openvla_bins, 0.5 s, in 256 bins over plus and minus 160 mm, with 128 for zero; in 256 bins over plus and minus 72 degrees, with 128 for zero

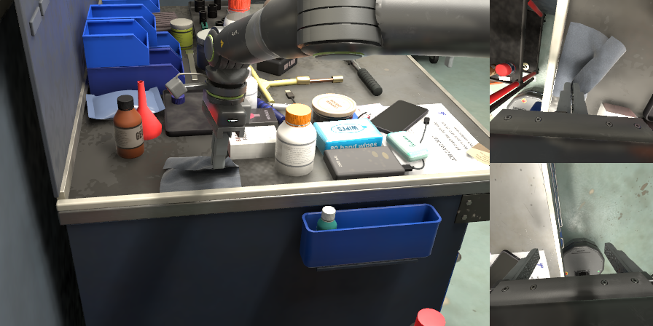R 535 -241 1310, -2 84 55, 99 -6 14, 110. L -48 -5 998, -11 86 49, -29 -51 81, 2. Camera 1496, 3 -84 -55

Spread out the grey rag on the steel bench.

128 128 128 128 128 128 255 134 154 132 128 135 133 9
